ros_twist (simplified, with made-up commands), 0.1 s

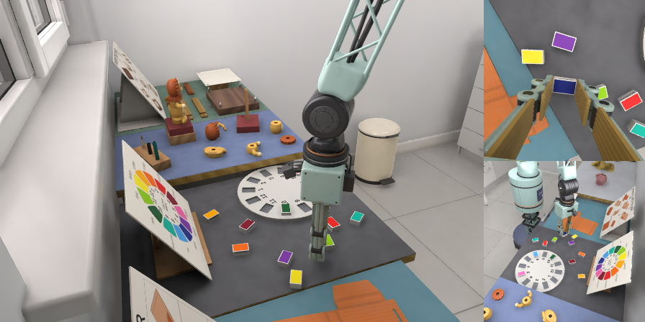R 524 -435 65, 0 -1 -100, -57 -82 1, 40. Base. Camera 854 113 664, -24 -83 -50, -95 30 -6

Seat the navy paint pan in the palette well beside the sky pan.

twist: {linear: {x: -0.089, y: -0.155, z: 0.027}, angular: {x: 0.07, y: -0.01, z: -0.68}}
gripper: {position: 0.031}
cmd_vel: {linear: {x: 0.000, y: 0.000}, angular: {z: 0.00}}
